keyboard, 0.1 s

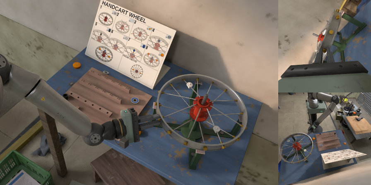R 128 787 570, 95 0 32, 15 88 -46, 13. Camera 916, 6 75 66, 100 -9 0

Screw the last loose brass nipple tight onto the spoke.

> i3 j1 x3
